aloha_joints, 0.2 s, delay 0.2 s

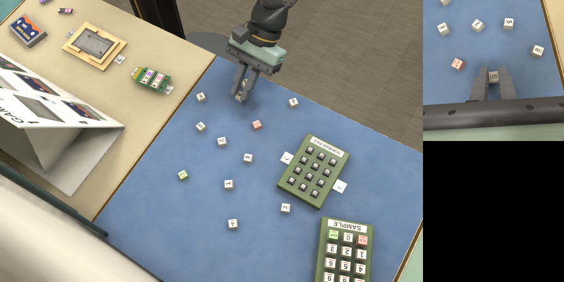R joints 22 35 0 127 -85 36 -29, 398 -288 41, -4 -62 -78, -100 7 0, 15. Torso joints 510. Base. Camera 673 -671 822, -31 29 -90, 83 54 -11
[0.382, 0.619, -0.005, 2.215, -1.479, 0.634, -0.510, 0.13, 0.510, 0.000, 0.000, 0.000]

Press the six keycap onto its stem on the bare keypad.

[0.460, 0.523, 0.001, 2.190, -1.549, 0.467, -0.807, 0.00, 0.510, 0.000, 0.000, 0.000]
